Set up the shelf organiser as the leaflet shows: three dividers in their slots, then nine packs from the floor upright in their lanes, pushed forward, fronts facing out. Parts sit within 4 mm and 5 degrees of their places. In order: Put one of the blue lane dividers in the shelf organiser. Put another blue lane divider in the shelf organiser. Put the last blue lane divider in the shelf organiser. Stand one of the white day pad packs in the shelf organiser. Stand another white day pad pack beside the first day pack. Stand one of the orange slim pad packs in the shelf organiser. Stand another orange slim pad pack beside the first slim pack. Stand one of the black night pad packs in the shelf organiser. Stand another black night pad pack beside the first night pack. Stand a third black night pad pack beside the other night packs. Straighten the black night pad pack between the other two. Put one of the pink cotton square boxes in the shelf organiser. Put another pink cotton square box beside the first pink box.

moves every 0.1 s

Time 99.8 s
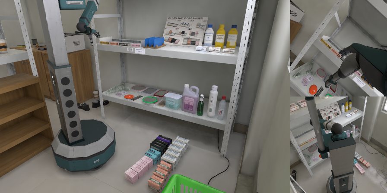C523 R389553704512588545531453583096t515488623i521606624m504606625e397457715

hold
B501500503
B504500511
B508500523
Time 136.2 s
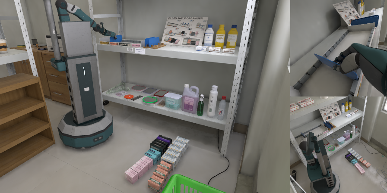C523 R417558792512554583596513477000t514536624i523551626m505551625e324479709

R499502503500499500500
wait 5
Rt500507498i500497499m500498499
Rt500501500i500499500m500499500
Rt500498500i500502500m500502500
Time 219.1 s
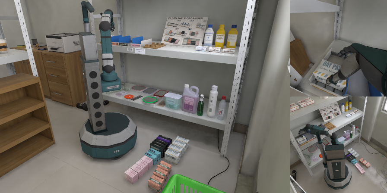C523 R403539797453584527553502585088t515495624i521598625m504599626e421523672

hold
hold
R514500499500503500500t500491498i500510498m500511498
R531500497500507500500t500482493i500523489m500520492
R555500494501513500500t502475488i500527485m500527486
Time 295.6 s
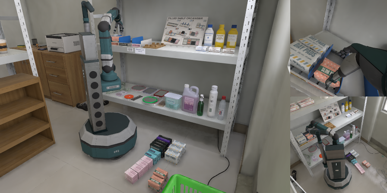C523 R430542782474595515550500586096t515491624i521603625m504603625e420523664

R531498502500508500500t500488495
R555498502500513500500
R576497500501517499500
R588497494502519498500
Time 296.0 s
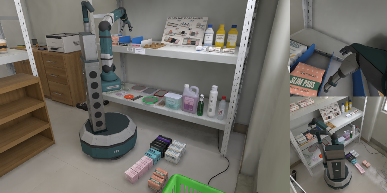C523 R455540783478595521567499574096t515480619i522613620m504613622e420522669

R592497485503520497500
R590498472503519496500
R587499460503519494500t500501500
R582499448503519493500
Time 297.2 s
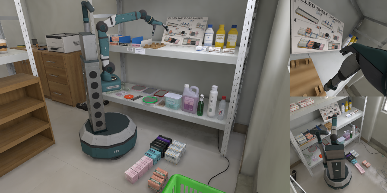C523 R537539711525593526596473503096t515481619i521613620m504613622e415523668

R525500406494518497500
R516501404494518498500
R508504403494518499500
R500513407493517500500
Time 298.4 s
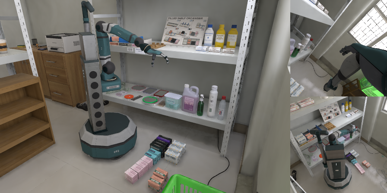C523 R530593622528595487586469458096t515481619i521613620m504613622e413523674

R477582457494507503500
R477583459495507503500
R477583460495507503500
R479583461496506504500
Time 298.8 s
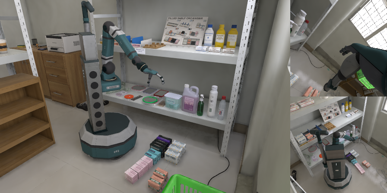C523 R521628606522595479583470452096t515481619i521613620m504613622e430523664

R481584460497506505500
R483583460499506507500
R485584460500505508500
R488584460501505508500
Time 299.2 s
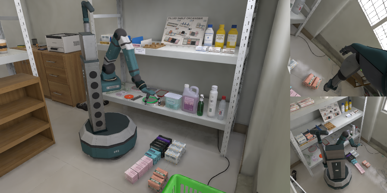C523 R515664589511597477581478446096t515481619i522613620m504613622e455535641

R491584460502504508500
R495584460503504508500
R500584459503503508500
R507584460503502507500
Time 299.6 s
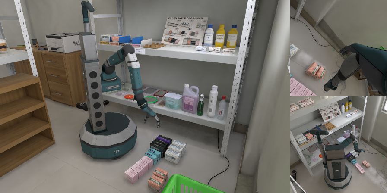C523 R514699573498598482580491441096t515481619i521613620m504613622e470562618

R513583461503501506500
R519582462502500504500
R524579463501499503500
R526573466501499502500
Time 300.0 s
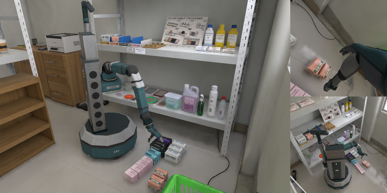C523 R523734557491599486581499441096t515481619i522613620m504613622e477597607

R526565470500499501500
R522553476
R516540482499499500500
R510523489
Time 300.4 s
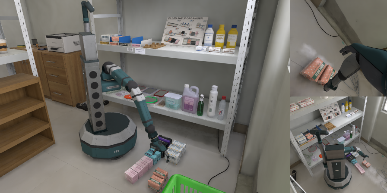C523 R531754547489598487581501442096t515481619i522613620m504613622e475630608

R505510496
hold
hold
hold
hold
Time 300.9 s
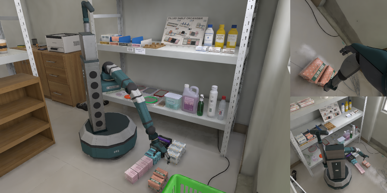C523 R532755547490598486582500442096t515481619i522613620m504613622e474634609

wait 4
R500501500
R500506500e500506500
R500512500e500512500
R500518500e500518500
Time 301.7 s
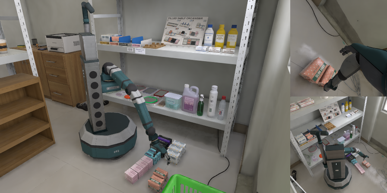C523 R531758547490598486582500442096t515481619i522613620m504613622e474637609

R500522500e499524501
R500525500e498527502
R501522499e499523501
R500522500e500522500
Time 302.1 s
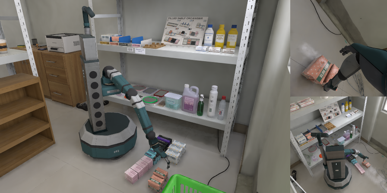C523 R531768547490598486581500442096t515481619i522613620m504613622e474648610

R500521500e500521500
R500521500e500521500
R500521500e500521500
R500521500e500521500
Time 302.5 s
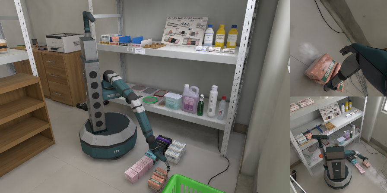C523 R532777547490598486581500442096t515481619i522613620m504613622e474657610

R500520500e500521500
R500518500e500518500
R500518500e500518500
R500518500e501518499
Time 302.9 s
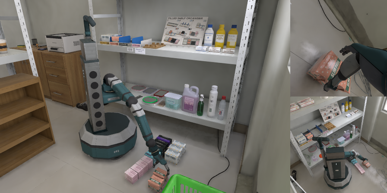C523 R532786547490598486581500442096t515481619i521613620m504613622e474665610

R500521500e500520500
R500521500e500521500
R500519500e501518499
R500513500e502511498
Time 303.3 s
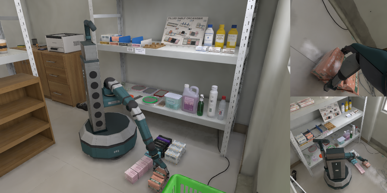C523 R532794547490598486581500442096t515481619i522613620m504613622e474674610

R500507500e502505498
hold
hold
hold
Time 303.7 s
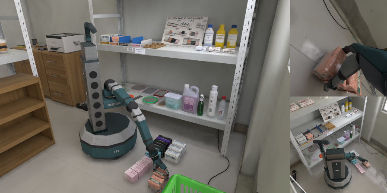C523 R532796547490598486582500442096t515481619i522613620m504613622e475675609

hold
Rt500506503i500494504m500493504
Rt500513505i500489505m500488504
Ri500487505m500488503
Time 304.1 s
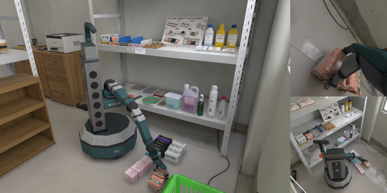C523 R532796547490598486581500442096t515487622i521606624m504605625e475675609

Rt500511503i500485503m500489501
Rt500503501i500494501m500495500
Rt500496499i500504499m500495500
Rt500496499i500502500m500499500
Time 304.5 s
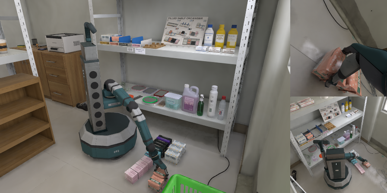C523 R532796547490598486581500442096t515487623i522603625m504598625e475675609

Rt500503501i500496501m500498500
Rt500511503i499489502m500496500
Rt500513503i499491501
Ri500495500
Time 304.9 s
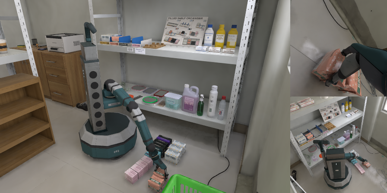C523 R532796547490598485581500442088t515491624i521594627m504595625e475675609

Rt500512503i500494499m500495500
Rt500511503i500494499m500495500
Rm500495500
Rt501510502i500494499m500496500
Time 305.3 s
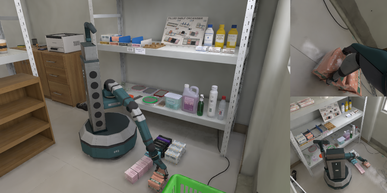C523 R532796547490598486581500442082t515495625i521592626m504593625e475675609

Ri500494500m500496500
Rt500509502i500494500
R500499500t500509502i500493501m500495500
R500494500e500494501
R500487500e499488501
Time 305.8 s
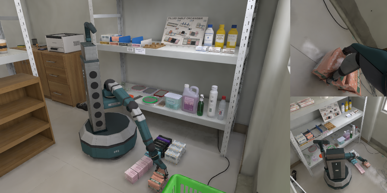C523 R531795547490598486582500442080t515497625i521591626m504592625e475674609

R501480500i500494500e499481501
R500476500e501475499
R500474500e502472498
R500476500e501475499
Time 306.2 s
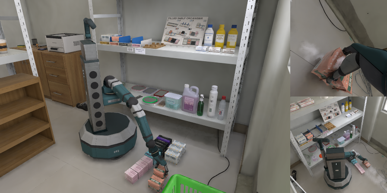C523 R531785547490598486581500442079t515498626i521591626m504592625e475664609

R500476500e501476500
R500477500e500478500
R500477500e500477500
R500478500t500508501e500478500
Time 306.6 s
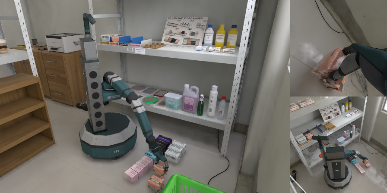C523 R531776547490598486582500442078t515498626i521591626m504592625e475654609

R500478500e500479500
R500477500e500478500
R500477500t500508501i500494500m500495500e500478500
R500477500e500478500
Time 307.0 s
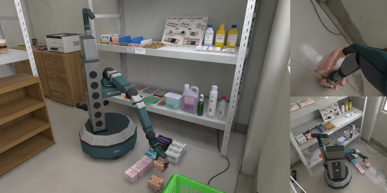C523 R531766547490598486582500442078t515498626i521590626m504592625e475644609

R500477500t500509501e500478500
R500478500i500494501m500495500e500479500
R500482500e499484501
R500488500t500509501e498490502
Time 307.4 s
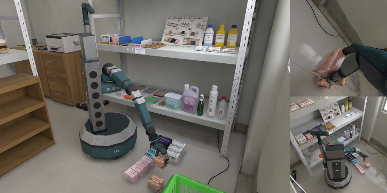C523 R531757547490598486581500442076t515499626i521589626m504591626e475636609

R500493500i500494500
Rm500495499
hold
hold
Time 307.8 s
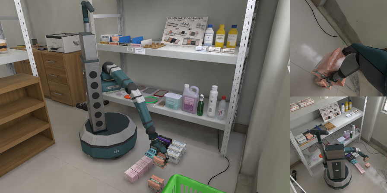C523 R531755547490598486581500442075t515499626i521588626m504590625e474634609

hold
hold
Rt500508501
Ri500496500
R500495501t500507501
